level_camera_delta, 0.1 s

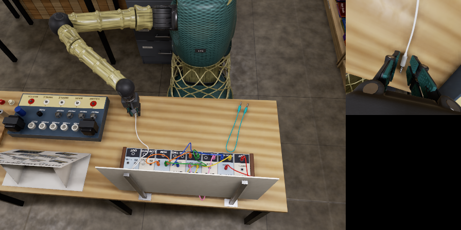R -295 1275 702, 0 100 2, -100 0 -3, 28. Base. Camera 2160, -6 88 46, 100 7 0

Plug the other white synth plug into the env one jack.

R500503495500499500500 B500500500
